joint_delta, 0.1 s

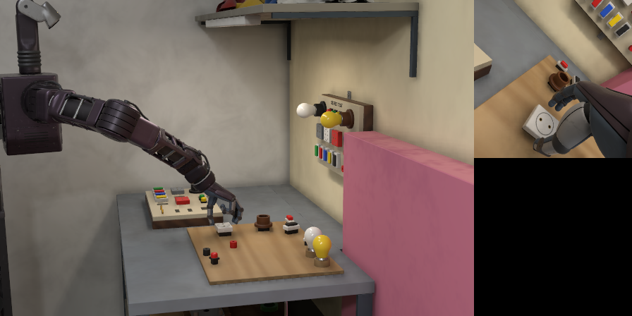R joints 85 70 -116 100 42 -39 70, 502 -351 50, 0 0 -100, 99 -16 0, 52, tips 13 7 105, 20 71 105, 5 74 105, -8 34 56, -18 33 50. Torso joints 713. Base. Camera -164 -2043 564, 38 91 -18, 92 -39 -2

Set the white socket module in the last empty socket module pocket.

R479491503487479511520492t500503500i500495500m500495500r500500499l500500500 B500500500
